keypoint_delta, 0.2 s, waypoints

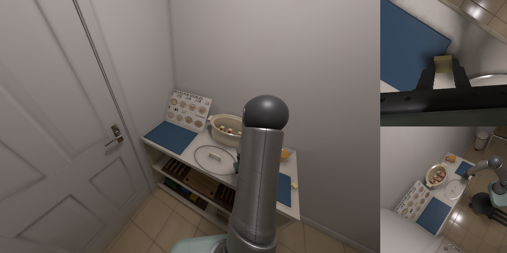R 325 705 419, 24 97 1, -97 24 -5, 29. Base. Head -5 38. Camera 739, 0 62 79, 100 0 0

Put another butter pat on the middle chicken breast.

R497464519494503501502500506 B500500500 E500499
